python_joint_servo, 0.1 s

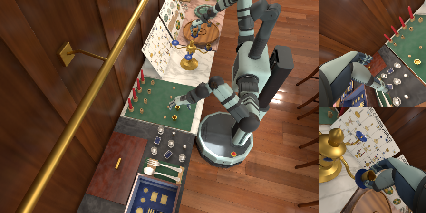R joints 166 24 -46 119 -24 -8 -42, 412 -445 221, 1 2 -100, 100 0 1, 23, tips 12 21 104, 19 57 105, 5 56 105, -9 36 47. L joints 170 70 47 114 83 -11 -50, 424 368 355, 0 0 -100, -100 -1 0, 81, tips 13 10 103, 18 -89 104, 3 -89 105, -11 -90 102. Torso joints 716. Base. Camera 388 1034 1344, 12 -55 -83, -98 -19 -2
right.servo_j([2.894, 0.422, -0.795, 2.078, -0.412, -0.145, -0.736])
right.gripper.move(0.023)
right.move_thumb(0.012, 0.021, 0.104)
right.move_index(0.019, 0.057, 0.105)
right.move_middle(0.005, 0.056, 0.105)
right.move_ring(-0.009, 0.036, 0.047)
left.servo_j([2.967, 1.222, 0.825, 1.994, 1.452, -0.197, -0.876])
left.gripper.move(0.081)
left.move_thumb(0.013, 0.010, 0.103)
left.move_index(0.018, -0.089, 0.104)
left.move_middle(0.003, -0.089, 0.105)
left.move_ring(-0.011, -0.090, 0.102)
torso.move(0.716)
base.move(0.000, 0.000, 0.000)

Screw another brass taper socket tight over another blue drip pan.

right.servo_j([2.744, 0.149, -0.797, 2.198, -0.367, 0.096, -0.182])
right.gripper.move(0.008)
right.move_thumb(0.016, 0.043, 0.097)
right.move_index(0.019, 0.045, 0.101)
right.move_middle(0.005, 0.046, 0.101)
left.servo_j([2.969, 1.223, 0.826, 1.996, 1.454, -0.198, -0.876])
